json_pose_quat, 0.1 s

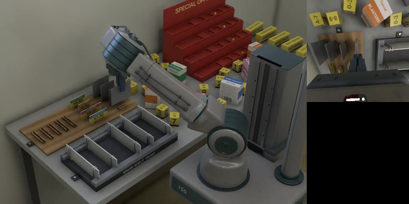R 3 -547 103, 0 0 -100, 1 100 0, 3. Base. Camera 965 612 1115, -57 -58 -58, -72 70 0
{"arm": {"position": [0.003, -0.547, 0.103], "rotation": [0.002, -0.005, -1.000, 0.002], "gripper": 0.003}, "base": [0.000, 0.000, 0.000]}

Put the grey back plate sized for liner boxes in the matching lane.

{"arm": {"position": [0.038, -0.527, 0.133], "rotation": [0.002, -0.005, -1.000, 0.001], "gripper": 0.000}, "base": [0.000, 0.000, 0.001]}
